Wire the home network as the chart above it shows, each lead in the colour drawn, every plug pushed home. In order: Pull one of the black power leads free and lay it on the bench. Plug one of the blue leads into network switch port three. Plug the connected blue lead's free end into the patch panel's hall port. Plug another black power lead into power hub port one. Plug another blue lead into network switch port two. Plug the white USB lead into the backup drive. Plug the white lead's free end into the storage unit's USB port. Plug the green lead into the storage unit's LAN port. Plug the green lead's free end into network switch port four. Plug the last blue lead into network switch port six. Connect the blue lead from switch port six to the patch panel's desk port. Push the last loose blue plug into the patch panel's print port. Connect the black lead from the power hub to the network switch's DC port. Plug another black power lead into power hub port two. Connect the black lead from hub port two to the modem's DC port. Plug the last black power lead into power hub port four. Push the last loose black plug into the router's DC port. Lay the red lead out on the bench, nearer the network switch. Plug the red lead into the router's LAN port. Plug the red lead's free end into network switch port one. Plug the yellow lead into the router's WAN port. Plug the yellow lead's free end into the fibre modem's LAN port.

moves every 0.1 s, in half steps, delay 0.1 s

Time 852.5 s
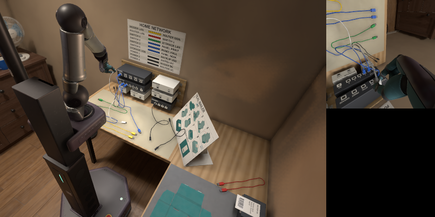C540 R426661532561558554424561520000t517537624i516557625m507545563r490543556l478542551e417553437

R471538501497504485500
R468546503495504482500e487508565
R463552503495504479500e491512579
R463554506494504477500e496518588
R461562510496506476500t499523490
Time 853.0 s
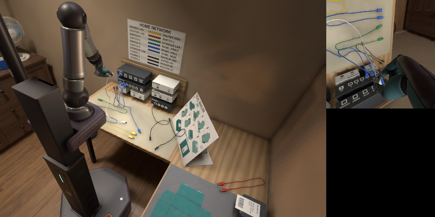C540 R420670532568552551432571519000t517537624i516557625m507545563r490543556l478542551e414554450

R453584516493508469500
R447608522490510461500
R446626530486510456500
R450634537485510454500
R456636538485512454500t504523490
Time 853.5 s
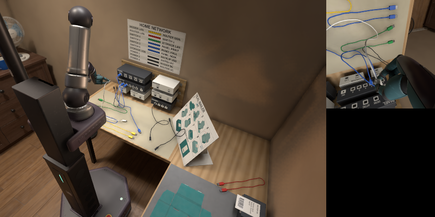C540 R411689537582537543452586516000t513537623i516557625m507545563r490543556l478542551e408570484

R461636539482512454500
R467638540482512454500
R476636546481510455500
R494628558481510459500t506523491e433684578
R517614573482508464500e458674558
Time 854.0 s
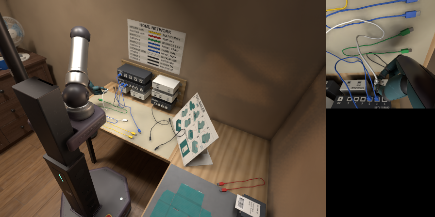C540 R404716546594513532484598507000t513537623i516557625m507545563r490543556l478542551e389605509

R546590587488506472500e492646542
R566566595492504481500
R580546598
R581534592
R569526579
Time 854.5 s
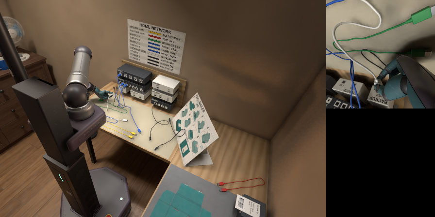C540 R414732564596499527501600500000t514536624i516557625m507545563r490543556l478542551e391630516

R555516562
R532508536
hold
R505500504
hold
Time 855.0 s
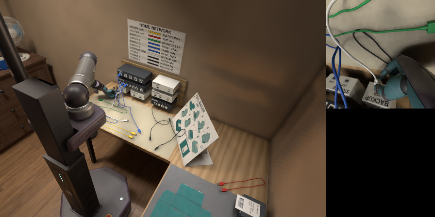C540 R423735574596500528500600500000t514536624i516557625m507545563r490543556l478542551e394635517

hold
R501498497t506524490
hold
hold
R502498496
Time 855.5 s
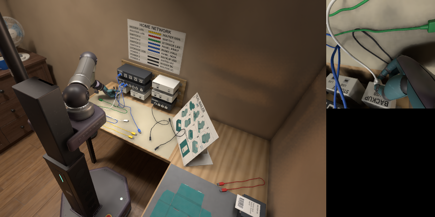C540 R423735574596500528500600500000t515536624i516557625m507545563r490543556l478542551e394635517

hold
hold
R501498497
hold
hold
R504498499503498505500
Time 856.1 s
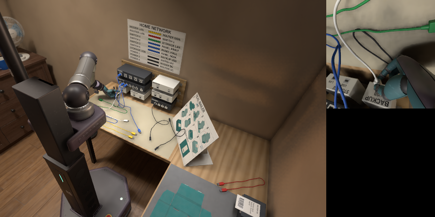C540 R423735574596500528500600500000t515536624i516557625m507545563r490543556l478542551e394635517

R507496500507498510500
R508496502
hold
hold
R501498497501500502500
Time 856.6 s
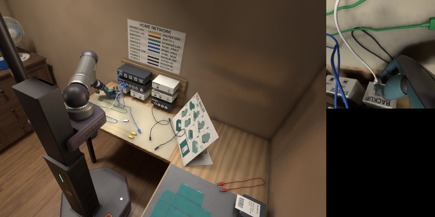C540 R424735574596503529496600503000t515536624i516557625m507545563r490543556l478542551e396632517

hold
hold
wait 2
R503498501
R505498504501500497500
R506498505
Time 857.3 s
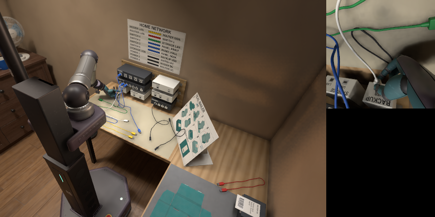C540 R424735574596503529495600503000t515536624i516557625m507545563r490543556l478542551e396632517

R505498507
R503498505
R502498503
R504496502
hold
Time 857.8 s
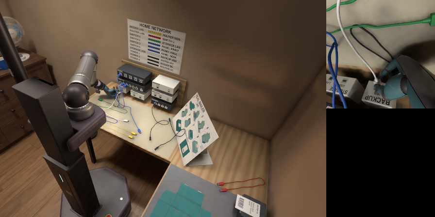C540 R425735576596502529497600503000t515536624i516557625m507545563r490543556l478542551e396633517

hold
R504498502503500498500t505531485i506470483
R503500505508500494500t506532484i507468482
R505500507505500494500t506533484
R503496505496498498500
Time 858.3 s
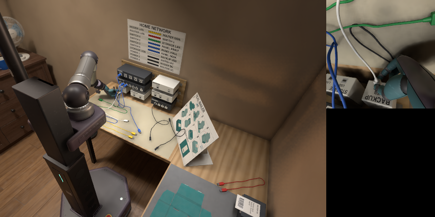C540 R425735576596500529498600505000t516536624i516556625m507545563r490543556l478542551e395635517

R506490505482498505500
R506484505471498511500
hold
R507494507497500499500
R507502507516500491500
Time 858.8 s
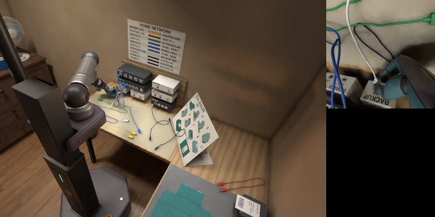C540 R425734576595508529494600493000t517536624i516556625m507545563r490543556l478542551e398633517

R507506507527500486500
Rt503533483
R506496505503500498500
R506490505492498503500
R506490505491498504500
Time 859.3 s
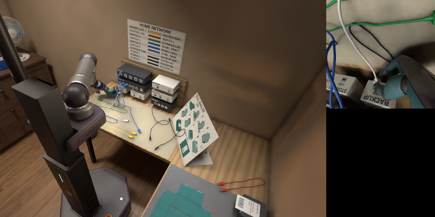C540 R425735577596500529500600502000t517536624i516557625m507545563r490543556l478542551e395636517

hold
Rt502532484
hold
hold
R507496507506500498500
R507500507517500493500
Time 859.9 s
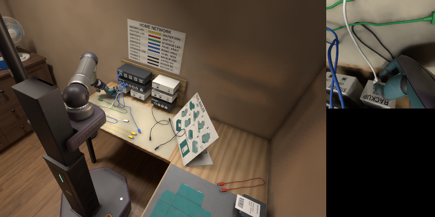C540 R425735577596502529498600498000t517537624i516557625m507545563r490543556l478542551e395635517

hold
R507494507502500499500
R507488507484498509500
R509482506470498516500
hold
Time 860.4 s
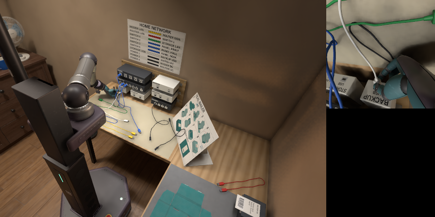C540 R425735577596502529498600499000t517537624i516557625m507545563r490543556l478542551e396635517

R508494509498500501500
R508502509522500490500
R508508509535500483500
R507504507
R507496507503498498500
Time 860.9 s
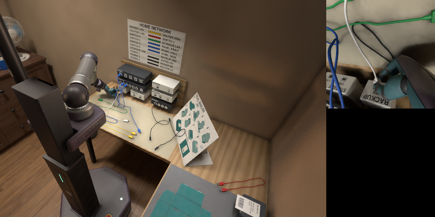C540 R425736577596498529501600504000t517536624i516556625m507545563r490543556l478542551e393636517

R507486507484498509500t501532484i507468482
R507482507471498515500
hold
R508494509498500501500
R508498509513500494500
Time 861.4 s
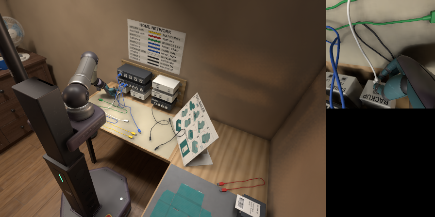C540 R425735577595507529495600492000t517537624i516557625m507545563r490543556l478542551e397634517

hold
hold
hold
hold
R504494499t500525489i505474487
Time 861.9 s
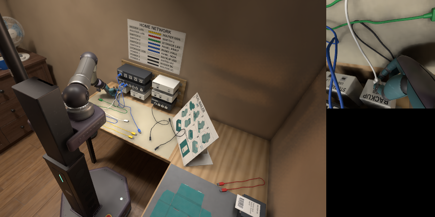C540 R425735577596503529498600498000t516537624i516557625m507545563r490543556l478542551e395635517

R503494498t500509497i502491497
R502494496t500499500i500501500
Rt500497500i499503500
Rt501495500i499504500
Rt500492500i499508500m500498503r500498504l501498502
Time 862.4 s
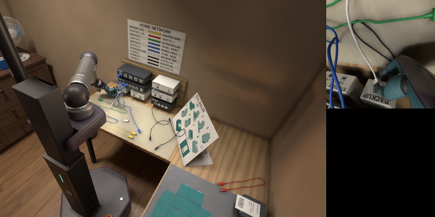C540 R426735577596503529498600498004t516534624i516560625m507545563r490543556l478542551e395634517

Rt499494500i499508500m500499503r500499504l501497503
R497498495i500504500m500499507r500498507l500498505
R474498491m500500505r500500504
R449494482i500499500r500500503l500500502
R421474467m500500502r500500502l501500502
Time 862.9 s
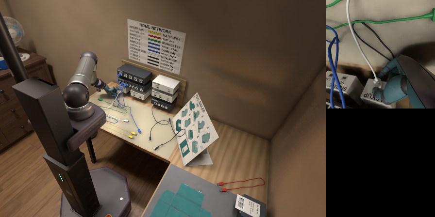C540 R424734577596502529498600498013t515527624i516567625m507543570r490541563l478539556e393634517

R411450452m500500502r500500502
R413424441500506507500m499500502r500500502l500500502
R425414438499514513500m499500502e493408483
R444416444499524523500m500500502r500499501l500500501
R461428451499530530500m500500502
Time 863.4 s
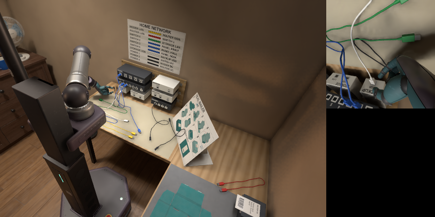C540 R407723567596506526494600498013t515527624i515567625m506543573r490541565l478539559e388619514

R475440457500534534500
R480448458502536535500
R488454455505538535500
R494456453508538536500
R499460450511536536500
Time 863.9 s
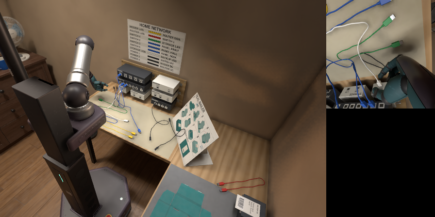C540 R402713557596529503471596504013t515527624i515567625m506543574r490540566l479539559e399604510

R502464447514536534500
R506468445516536533500
R509472443519536531500
R512474440521536530500
R514476439522536528500e554436448
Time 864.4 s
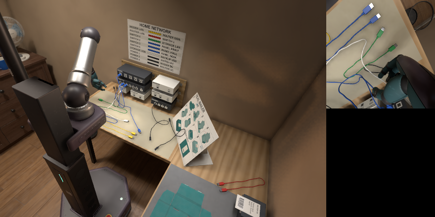C540 R402707546585551485452585523013t515527624i515567625m506543574r490540566l479539559e410590502

R515476438524536527500
R517478440527536525500
R518480439529536524500
R523482438531536520500
R527486437531536517500
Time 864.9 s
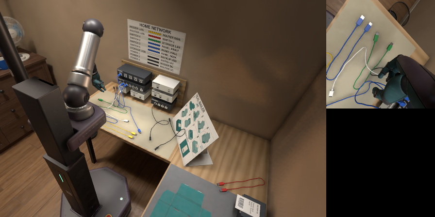C540 R404703534569569477448569550013t515527624i515567625m506543574r490540566l479539559e417576490

R531488440533536516500
R536494443534536513500
R538496447534534510500
R537500452532532507500
R535500456528528505500
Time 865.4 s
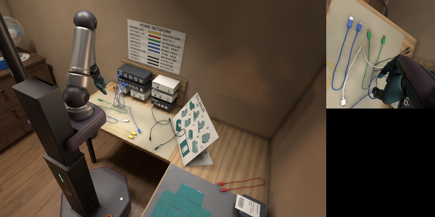C540 R411702523556580479458549576013t515527624i515567625m506543574r490540566l479539559e409566478

R535504459527528503500e474488484
R540506460527530501500e527498496
R546510461533534499500e562508508
R550512463537534497500
R548514464538534495500
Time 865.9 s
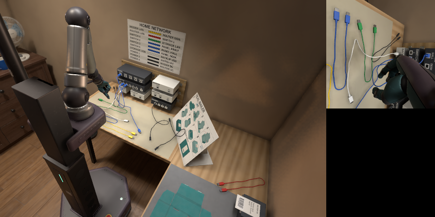C540 R419704515552584484475532591013t515527624i515567625m506543574r490540566l479539559e411565477

R547514465538534491500
R548514464536536489500
R554516462534536486500
R560518456531534486500
R568520450524526486500
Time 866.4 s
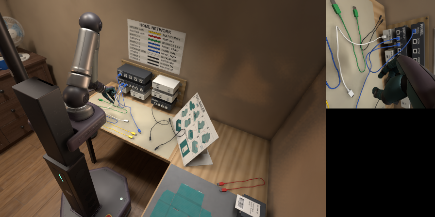C540 R429707508555583492501509600013t515527624i515567625m506543574r490540566l479539559e420574487

R568520450516518489500
R553514464
Re512518514
hold
hold
